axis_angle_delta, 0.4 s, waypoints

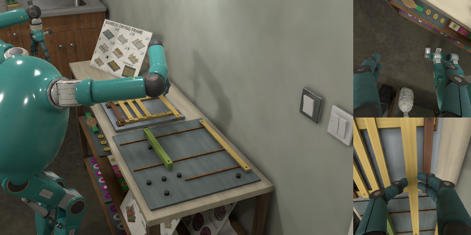R 548 -243 107, 4 -3 -100, 93 -38 5, 16, tips 0 -16 145, 12 16 146, -12 17 146. L 291 404 192, 0 0 -100, 0 -100 0, 126, tips 0 75 145, 12 -74 147, -12 -74 147. Base. Camera -637 -1576 958, 61 63 -48, 72 -70 0

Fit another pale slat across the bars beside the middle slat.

right position: 1.9 14.0 -1.3; rotation: -0.02 0.97 0.24 0.2; gripper: 0.1; thumb: 0.0 2.6 -1.4; index: 0.0 -2.1 -0.9; middle: 0.0 -2.1 -0.9
left position: 0.0 0.0 -0.1; rotation: -0.64 0.76 -0.12 0.1
base: 0.0 0.0 0.0
